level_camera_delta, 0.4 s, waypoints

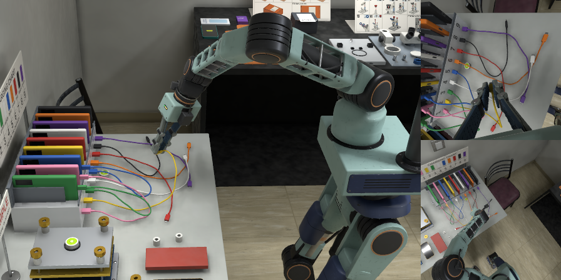R -116 922 1432, -39 92 8, 78 28 56, 12. Base. Camera 1041, 2 53 85, 100 -4 0

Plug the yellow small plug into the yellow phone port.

R449478470465485531488
